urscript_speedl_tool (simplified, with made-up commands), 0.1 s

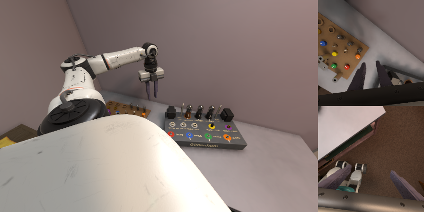R 352 244 -193, 0 100 0, 47 0 -88, 128. L -41 378 544, 1 100 0, 91 0 41, 33. Base. Head 62 40. Camera 1336, 0 64 77, 100 0 0

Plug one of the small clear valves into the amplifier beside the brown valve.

right: speedl(in_tool([0.000, 0.000, 0.000, 0.00, 0.00, 0.00]), a=5)
right: rq_move(0)
left: speedl(in_tool([0.123, -0.129, 0.089, -0.03, -0.02, -0.24]), a=5)
left: rq_move(190)
set_base([0.000, 0.000, 0.00])
set_head([0.00, 0.00])
